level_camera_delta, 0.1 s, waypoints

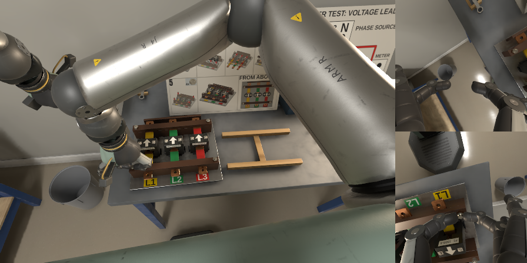R -187 526 227, -1 100 -1, -100 -1 6, 8, tips 0 -14 129, 23 84 142, 0 11 131, -23 84 142. L -348 420 365, -8 94 33, 85 24 -47, 35, tips 0 27 129, 23 -103 129, 0 -25 130, -23 -101 131. Base. Head -9 56. Camera 592, 0 83 56, 100 0 0

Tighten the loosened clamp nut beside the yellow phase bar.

R501502499500507500492t500518487i500498502m500472478r500498501 L501500500500500500501t500500500i500501501m500499500r500498499 B500500500 E505500
